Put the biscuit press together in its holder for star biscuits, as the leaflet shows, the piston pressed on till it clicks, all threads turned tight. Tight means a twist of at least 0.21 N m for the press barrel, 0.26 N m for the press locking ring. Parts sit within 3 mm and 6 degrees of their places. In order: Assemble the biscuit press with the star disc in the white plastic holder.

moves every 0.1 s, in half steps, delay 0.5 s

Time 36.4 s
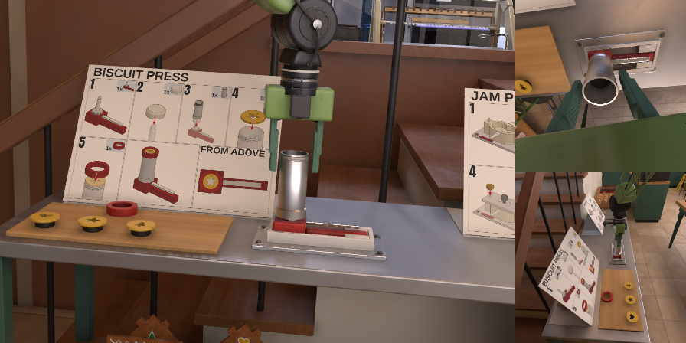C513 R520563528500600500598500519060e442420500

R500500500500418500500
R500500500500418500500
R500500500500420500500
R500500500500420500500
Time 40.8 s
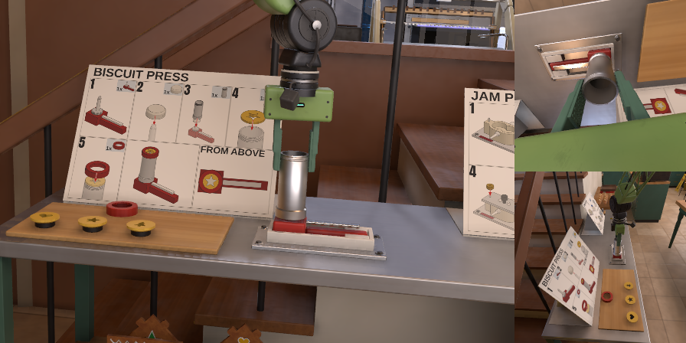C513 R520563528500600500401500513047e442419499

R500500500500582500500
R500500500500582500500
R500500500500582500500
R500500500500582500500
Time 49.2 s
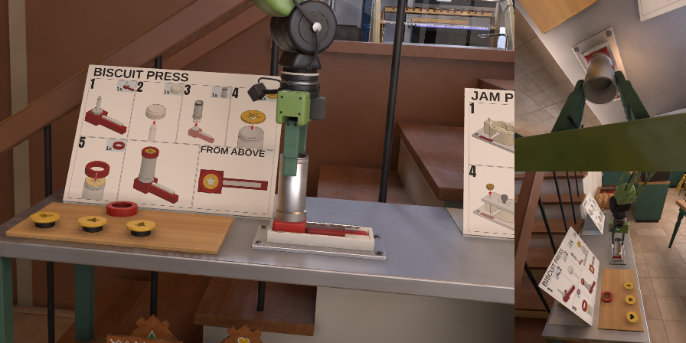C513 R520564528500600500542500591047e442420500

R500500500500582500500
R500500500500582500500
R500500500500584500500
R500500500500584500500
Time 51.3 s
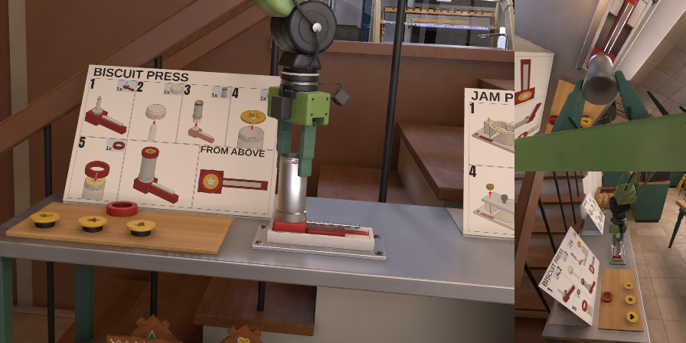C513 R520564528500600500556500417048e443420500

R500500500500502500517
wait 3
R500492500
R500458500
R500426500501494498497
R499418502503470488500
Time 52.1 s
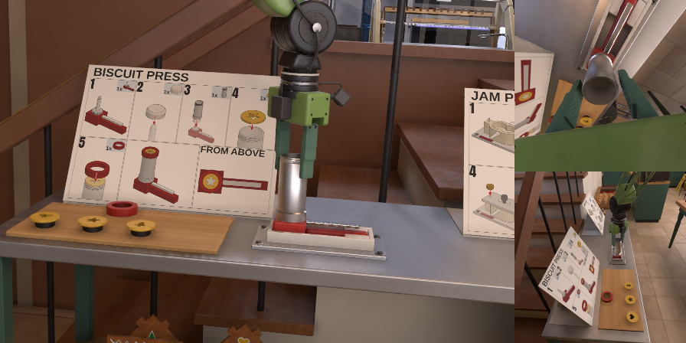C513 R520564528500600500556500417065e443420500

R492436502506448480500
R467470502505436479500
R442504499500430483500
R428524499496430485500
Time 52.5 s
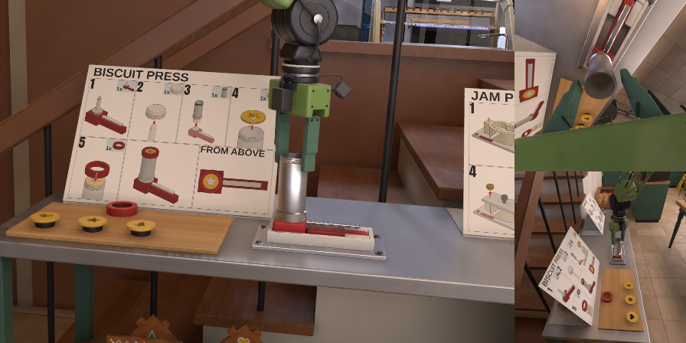C513 R520556528501600500557500418062e440415499

R423530498495430487500
R420530496493432485500
R422532497490432486500
R422532497489432485500
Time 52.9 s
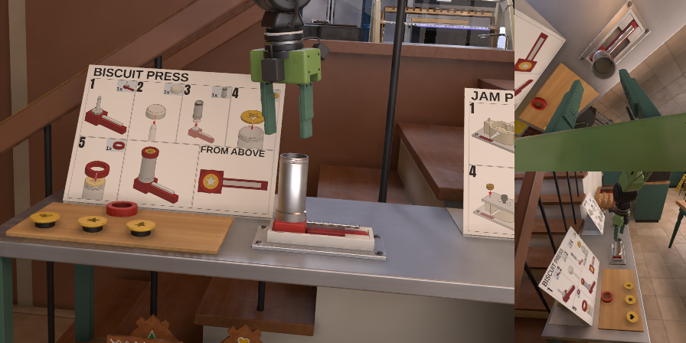C513 R514549528513599506587492451062e431402497

R423530498487432484500
R423530496484432484500
R425528497486434485500
R433526498486442488500
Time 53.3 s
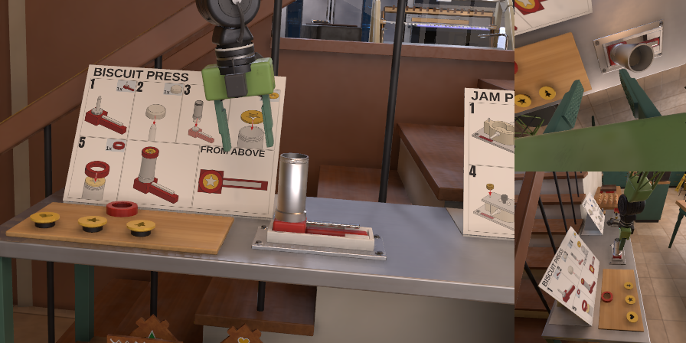C513 R497555527520597510598480501062e426396498

R442524499486450488500
R442524499485450487500
R433528498483442486500
R425528497481436485500
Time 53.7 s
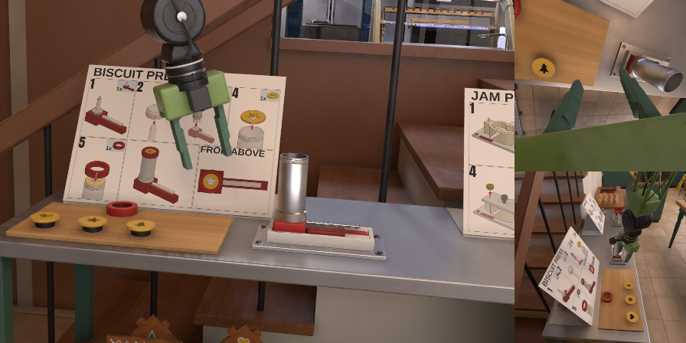C513 R480562526527596512581471551062e423395501

R425530497480434484500
R426530498477434484500
R427530496474436485500
R427530496474436485500
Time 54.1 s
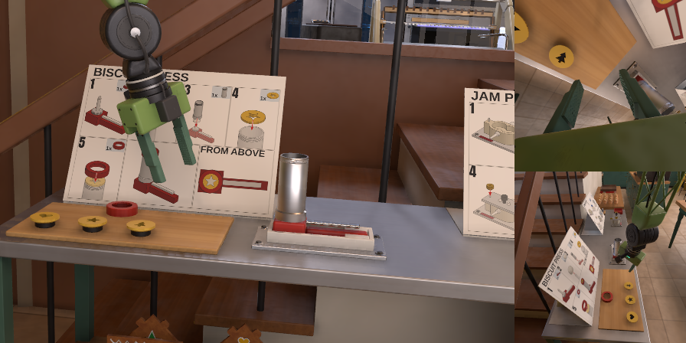C513 R467567526532594513551472581062e422396506

R427528496474436485500
R439524497477446487500
R467514499488472492500
R491504499497492498500
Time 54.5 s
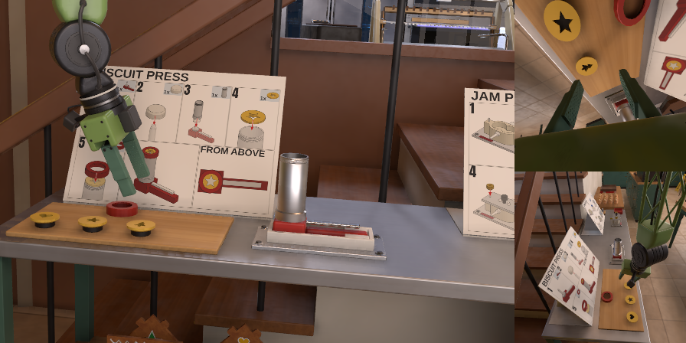C513 R451574525536592514503484599062e422400513

hold
R500500500
R499508502
R500526500
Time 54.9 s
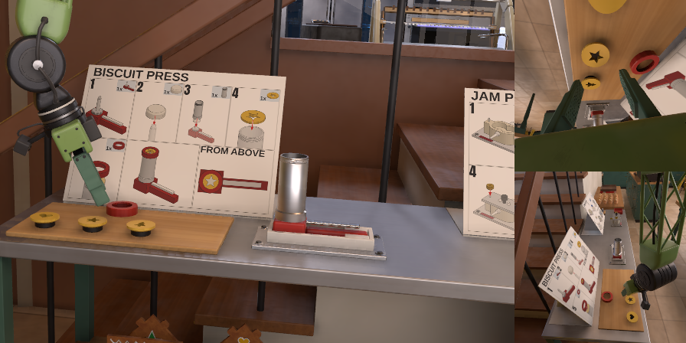C513 R439578525540590515466500594062e423406521

R501540498
R500540500
R500532500
R500522500
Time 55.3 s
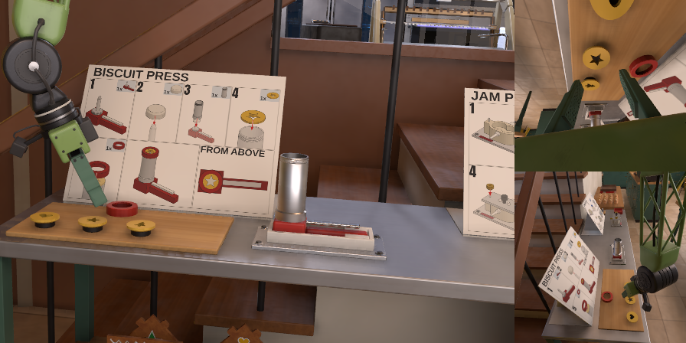C513 R439579524540591515466500594062e423406521

R500512500
R500504500
hold
R500500500500500500474
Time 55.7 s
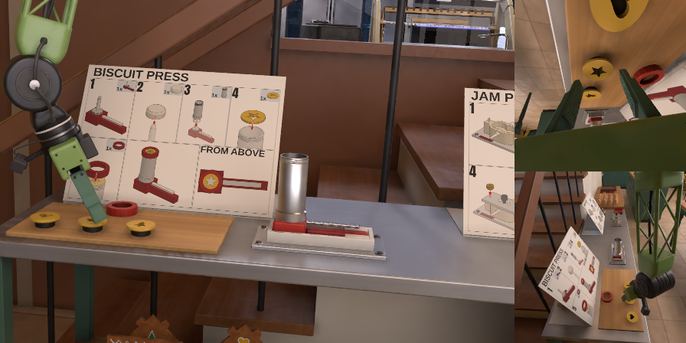C513 R439587524540591515466500594062e428415524

hold
hold
hold
hold
hold
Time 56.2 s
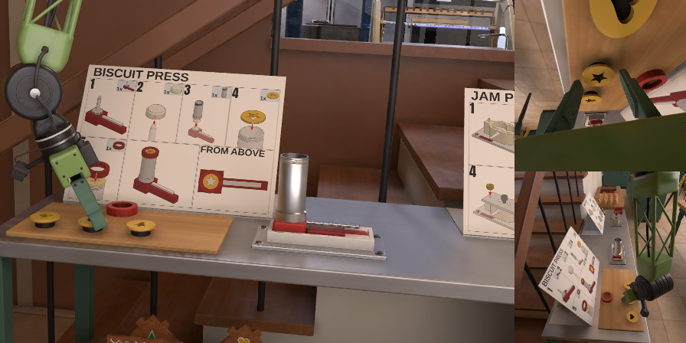C513 R439588524540591515466500594062e429417524

R500492500
R500468500
R514450500
R555448501503502499500
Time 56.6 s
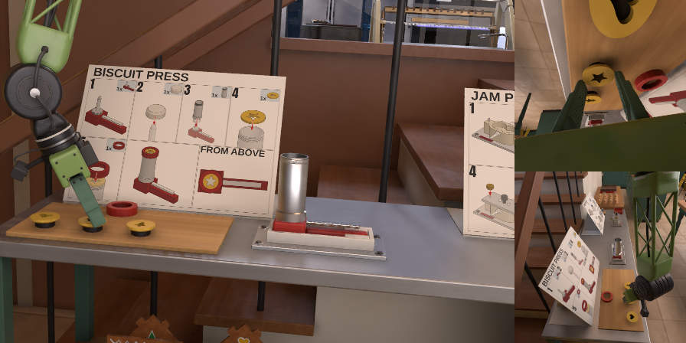C513 R439588524540591515466500594047e429417524

R591456505506504499500
R605456506506504499500
R603454505504502498500
R603454505502502497500
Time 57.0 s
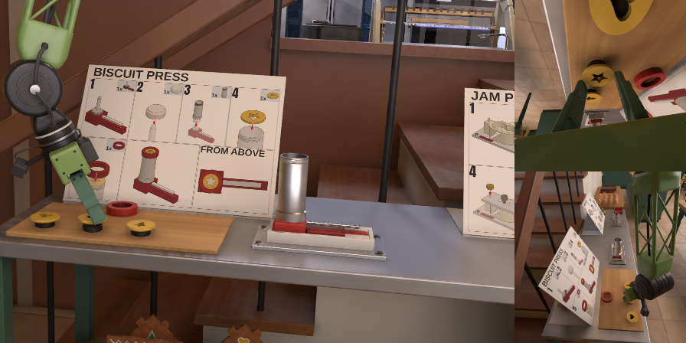C513 R439584525540591515466500594047e426410522

R603458505
R603456505502500497500
R603454505
R603456505499500497500
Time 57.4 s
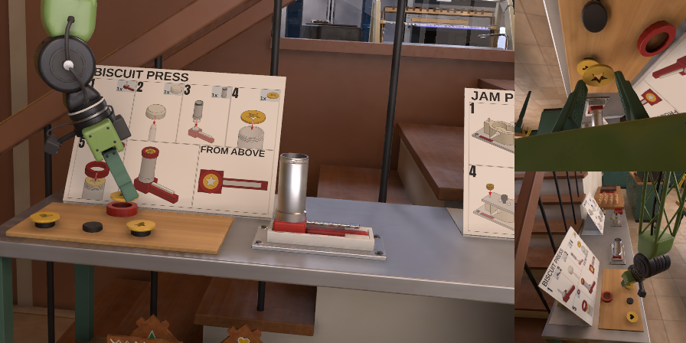C513 R458574526541590516468497595046e424401510

R603456505
R601456504499498497500
R601456504499498497500
R601456504498498496500
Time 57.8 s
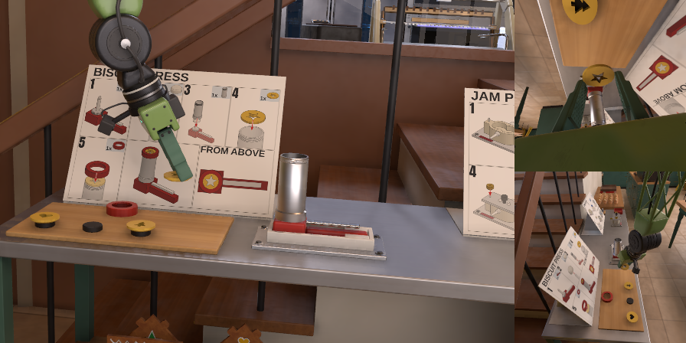C513 R480564527542589517469496595046e424397502

R597468504496498499500
R581496502495496507500
R558518501494496508500
R529516500
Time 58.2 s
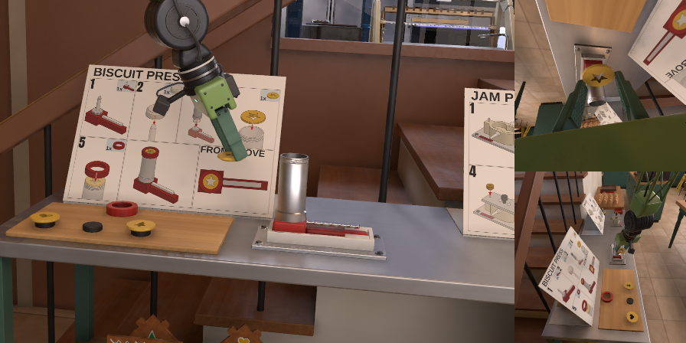C513 R502555528543589517468497595046e426396497

hold
hold
hold
R500506500
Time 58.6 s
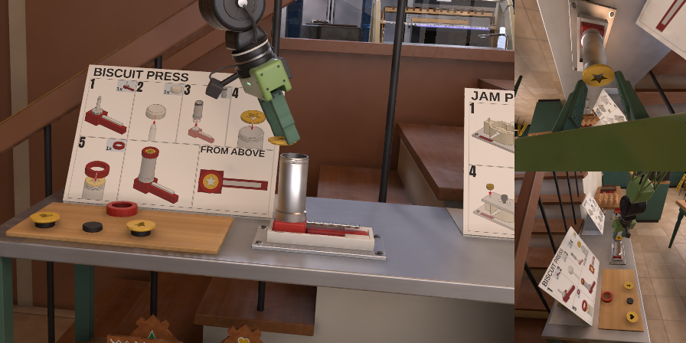C513 R521551529540590515466499594046e432402496

R500510500
R502514501
R502512501
R500508500
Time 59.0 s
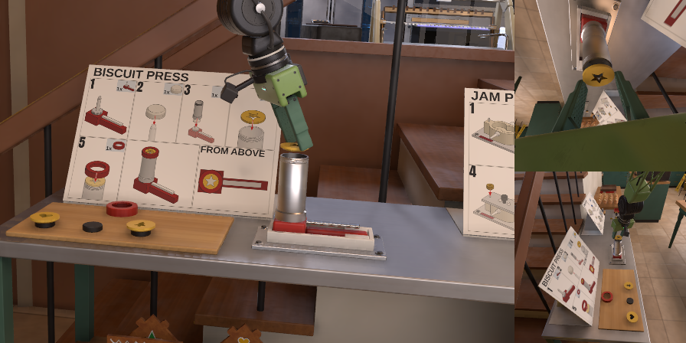C513 R523552529540591515465500594046e432403496

R500506500
R500504500
R500502500
hold
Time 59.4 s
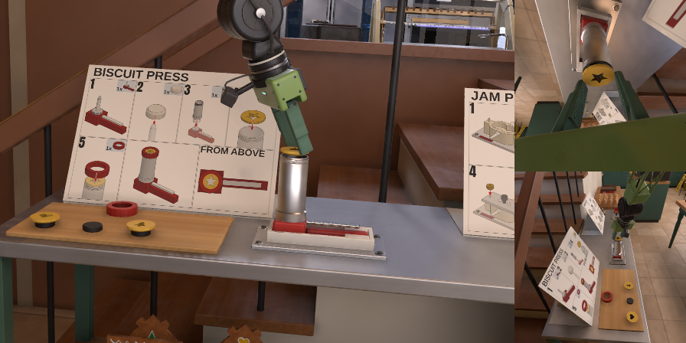C513 R523555529539591514465500594046e433405496

hold
hold
R500500500500500500513
hold
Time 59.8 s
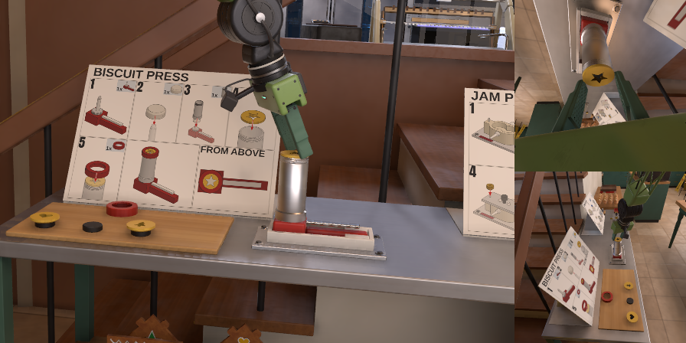C513 R523556529540591515465500594046e434405496

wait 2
R501498498
R500486500
R497470501500500500512
R481454506500496500500
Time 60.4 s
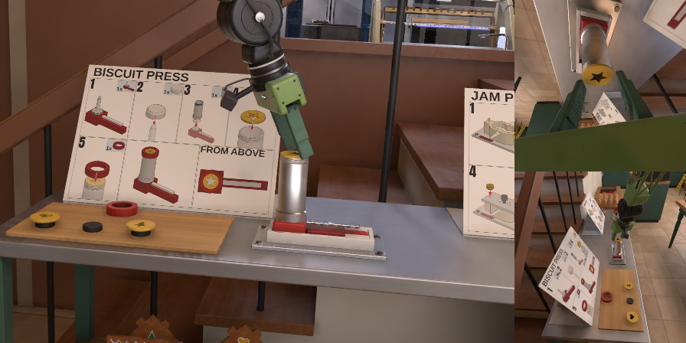C513 R523555529540591515465500594060e434405496

R459452513497492501500
R430486520495490507500
R410528525494488513500
R400550529491486516500
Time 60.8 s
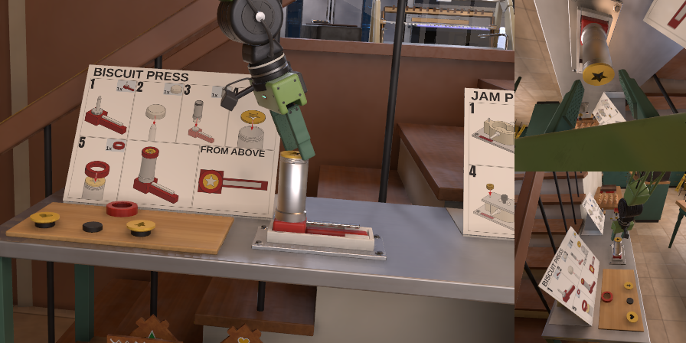C513 R524554529540591515465500594060e432403496

R400550529491486516500
R400546529491486516500
R401548527491486516500
R400548529491486516500
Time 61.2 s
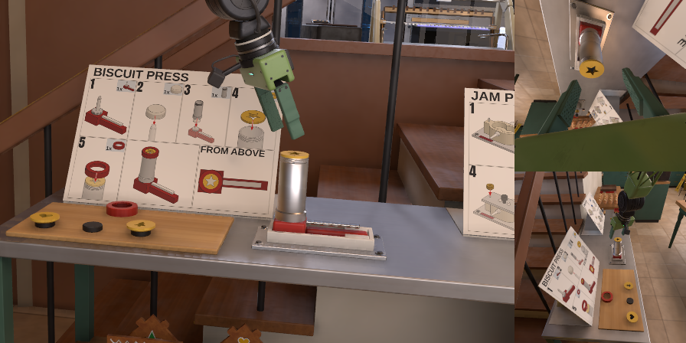C513 R512548532536592515460501592072e426397499

R399548527490484515500
R399548527490484515500
R400546529491484516500
R401546527493484514500
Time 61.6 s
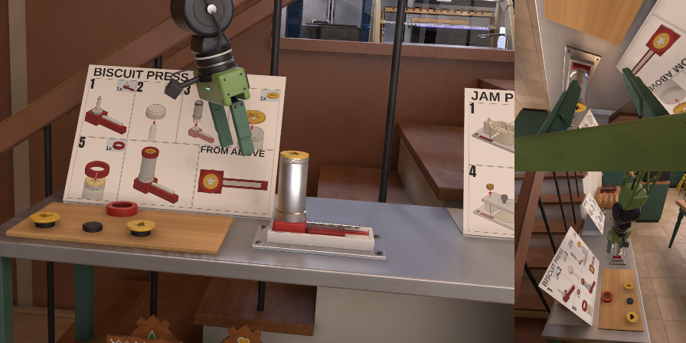C513 R491559538524596512450502587072e423398507

R401546527491484513500
R401546527490482515500
R408542524491484513500
R442526514494490508500
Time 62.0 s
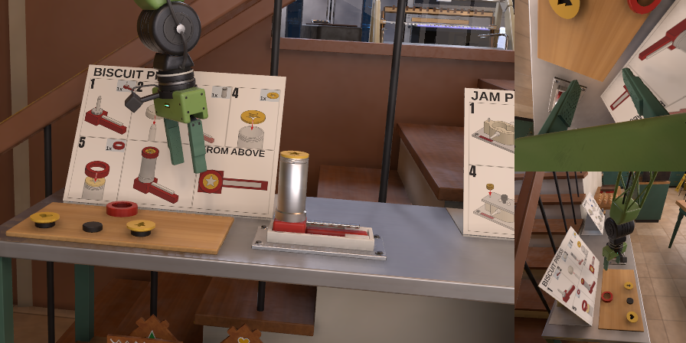C513 R469569544513599507440502580072e420401518

R478510504
hold
hold
R500520500
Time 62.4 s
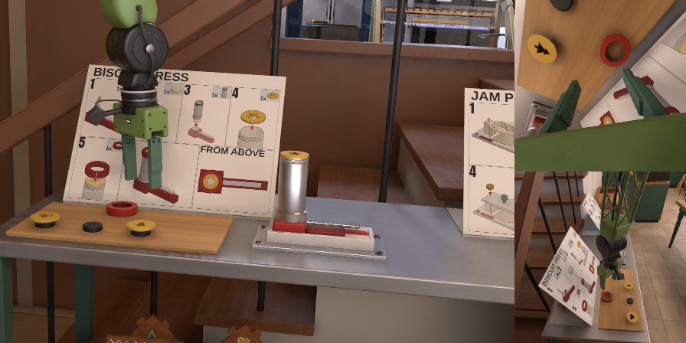C513 R448579550502600501430501572072e417406530

R501538498
R502544501
R500534500
R498524499
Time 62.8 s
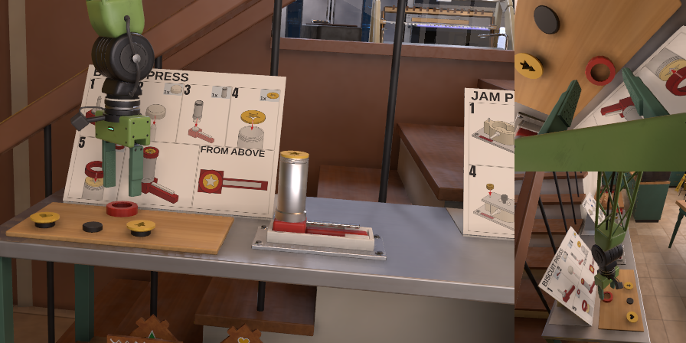C513 R443581551500600500429500570072e416407532

R500516500500500500474
R500508500
hold
hold
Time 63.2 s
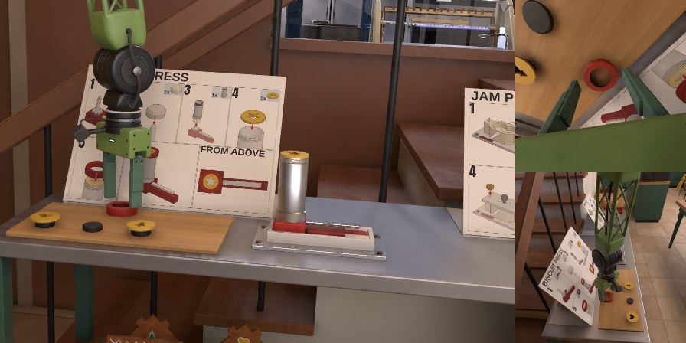C513 R443589551500600500429500570072e420414534

hold
hold
R500496500
R500476500
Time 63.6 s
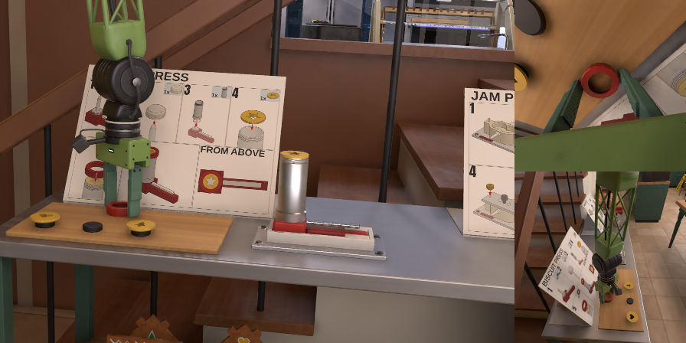C513 R443592551500600500429500570057e421416535

R507454497500496500500
R540444488500482500500
R575444479500468500500
R592448471500460500500
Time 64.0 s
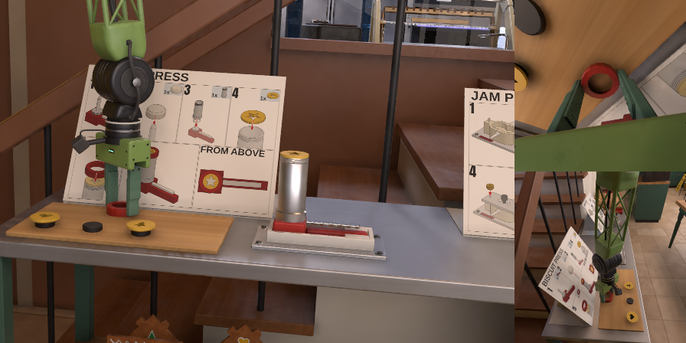C513 R443592551500600500429500570057e421416535

R595446471501458498500
R594446472501456498500
R594448472501456498500
R594446472499456497500
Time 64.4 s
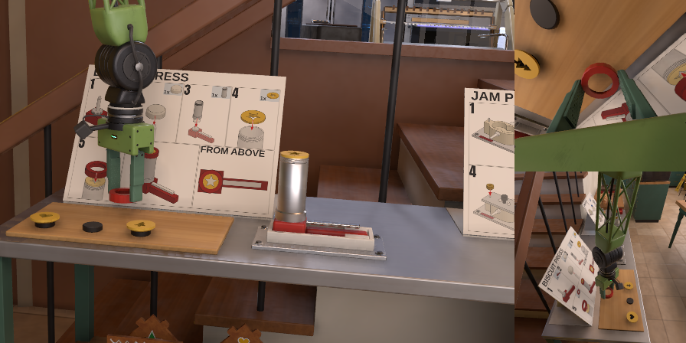C513 R448582549500600500422500563057e420408528

R595446471499456497500
R594448472499456497500
R594448472499456497500
R594446472499456497500
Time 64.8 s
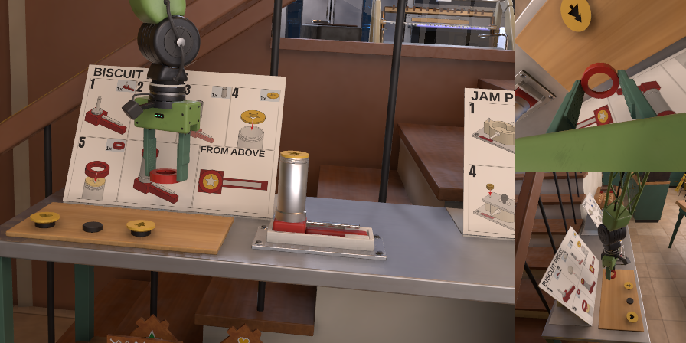C513 R469570543500600501406500535057e424404516

R594448472499456497500
R594448472501454496500
R593452474499454497500
R579478477497450501500
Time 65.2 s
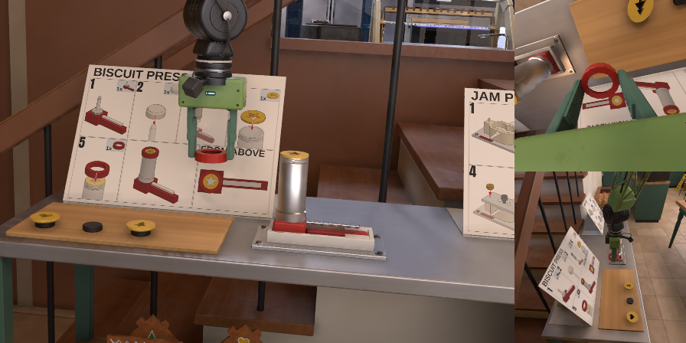C513 R489559537501600501400501502057e427402506

R560510480497450505500
R531518490497468505500
R511506495499488502500
hold
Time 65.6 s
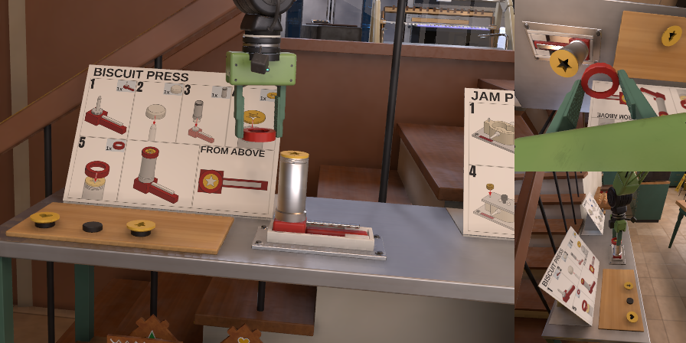C513 R510547531503600502405503468057e432404499

R500500500
hold
hold
R498512499503500488500
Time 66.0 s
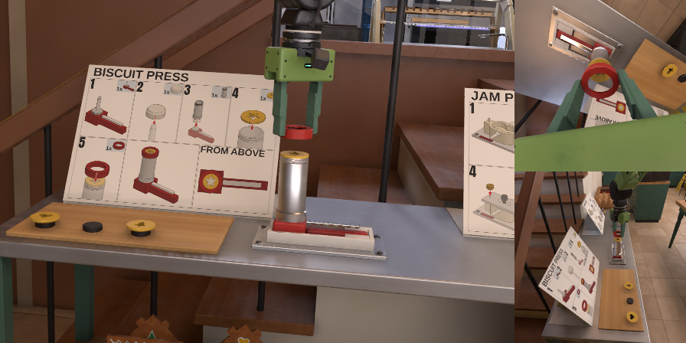C513 R520547528499600500418499443057e437410498

R497524498508500478500
R497522498509500472500
R500518500510500475500
R500516500506500485500
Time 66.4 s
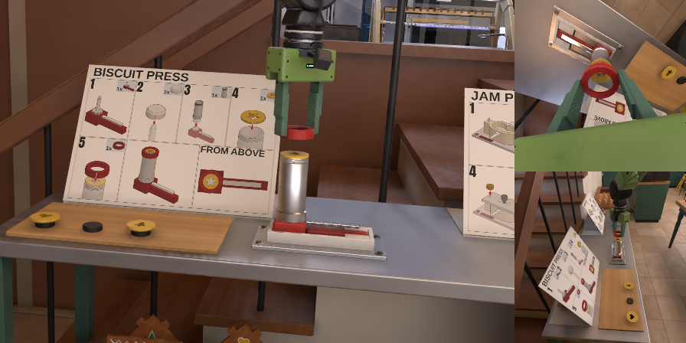C513 R520547528500600500418500443057e437410498

R500514500
R503510502
R506506502
R506504502498500506500
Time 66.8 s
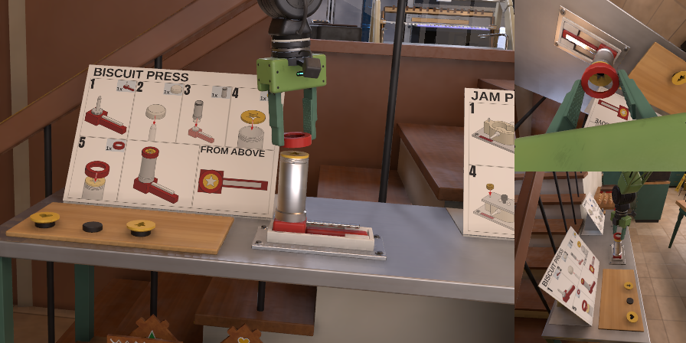C513 R520551528515599505419515443057e434406497

R502504501495500514500
R500506500494500520500
R498506499492500522500
R497506498494500520500
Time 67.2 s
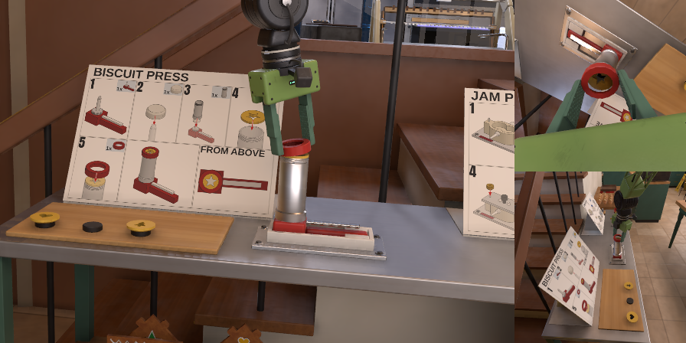C513 R520554528519598507420520443057e435407497

R498506499495500514500
R498506499497500508500
hold
hold
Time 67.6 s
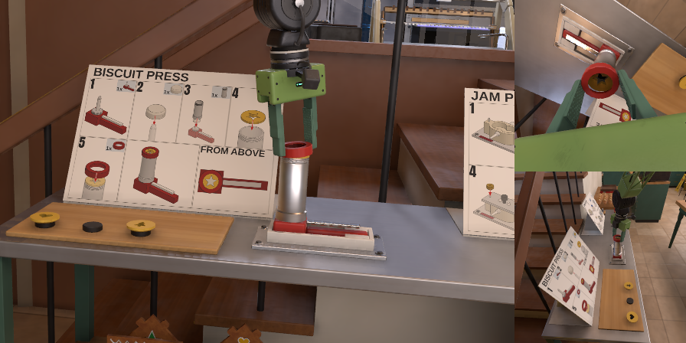C513 R521555528509600503418509443057e438412498

R500500500500534500500
R500500500500568500500
R500500500500580500500
R500500500500580500500
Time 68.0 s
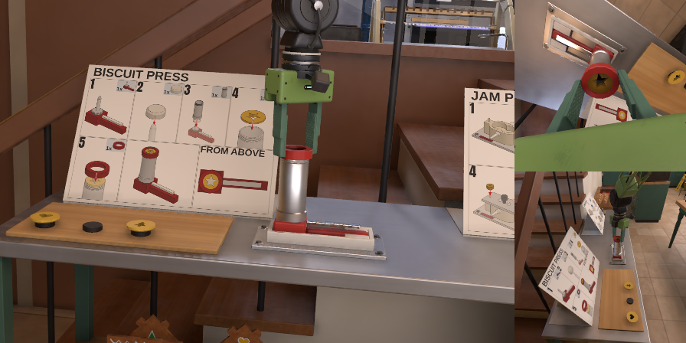C513 R520556528500600500418500443057e440415499

R500500500500580500500
R500500500500582500500
R500500500500582500500
R500500500500580500500
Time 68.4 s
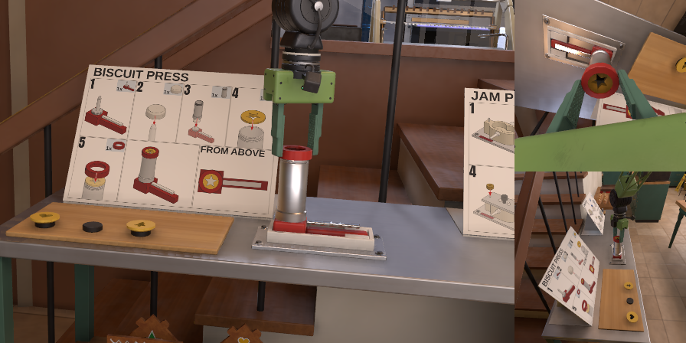C513 R520556528500600500404500472057e440415499

R500500500500580500500
R500500500500580500500
R500500500500580500500
R500500500500582500500
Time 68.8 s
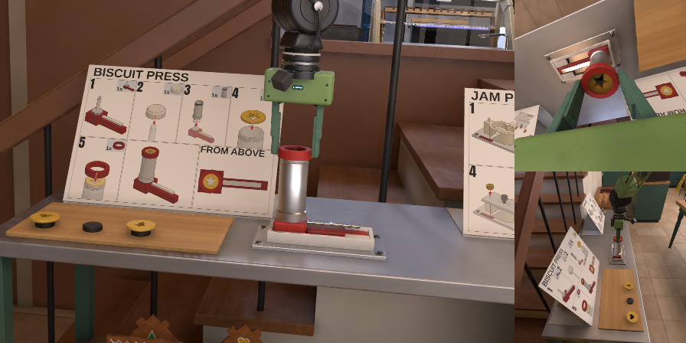C513 R520556528500600500405500532057e440415499

R500500500500582500500
R500500500500580500500
R500500500500580500500
R500500500500582500500
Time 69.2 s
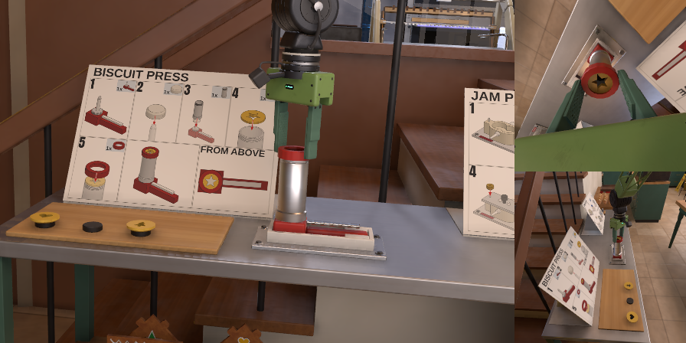C513 R520556528500600500440500580057e440415499

R500500500500582500500
R500500500500580500500
R500500500500580500500
R500500500500582500500
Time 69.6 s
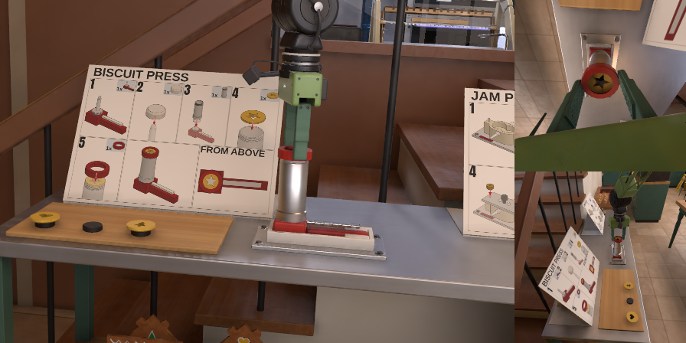C513 R520556528500600500496500600057e440415499

R500500500500582500500
R500500500500580500500
R500500500500580500500
R500500500500580500500
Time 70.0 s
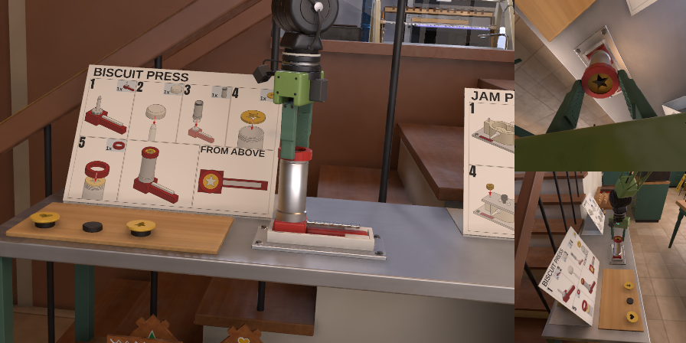C513 R520556528500600500554500584057e440415499

R500500500500582500500
R500500500500582500500
R500500500500580500500
R500500500500580500500
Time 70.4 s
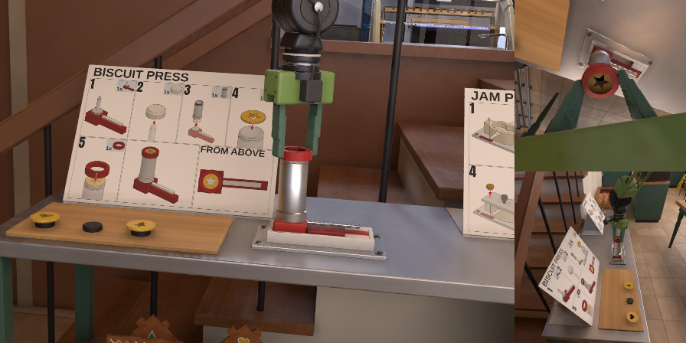C513 R520556528500600500593500538057e440415499

R500500500500582500500
R500500500500582500500
R500500500500578500500
R500500500500552500500
